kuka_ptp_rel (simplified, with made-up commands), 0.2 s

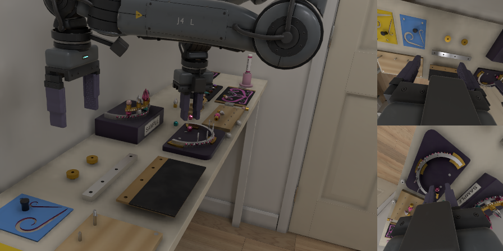R joints 30 21 -74 86 -69 -53 3, 300 -63 897, 0 0 -100, 73 68 0, 25. L joints -1 0 4 99 -2 -98 -2, 426 269 991, 0 0 -100, 0 -100 0, 94. Torso joints 677. Base. Camera 29 817 1247, 27 -88 -38, -94 -33 8

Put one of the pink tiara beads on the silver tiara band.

R: PTP_REL {A1 -2.95, A2 1.75, A3 3.46, A4 -0.97, A5 3.32, A6 -0.55, A7 7.95}
